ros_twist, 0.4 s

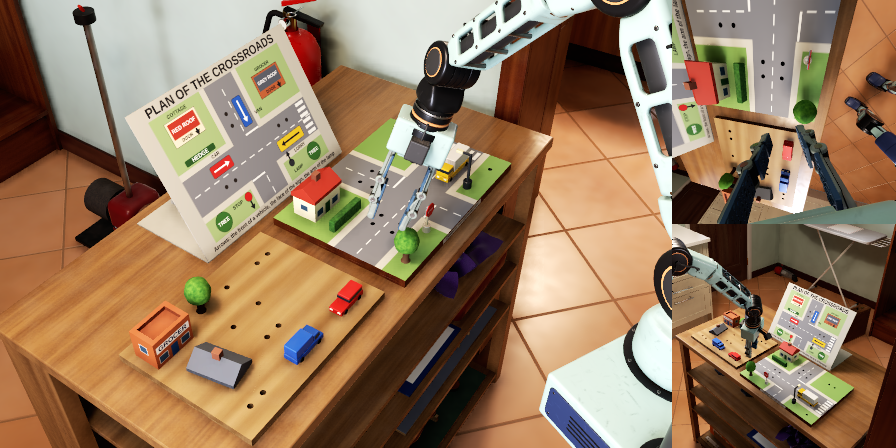R 530 125 138, 7 31 -95, -68 -68 -27, 44. Camera -303 675 985, 66 -35 -66, -48 -88 -2

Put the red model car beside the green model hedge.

twist: {linear: {x: -0.077, y: 0.186, z: -0.052}, angular: {x: 0.07, y: 0.51, z: -0.43}}
gripper: {position: 0.044}
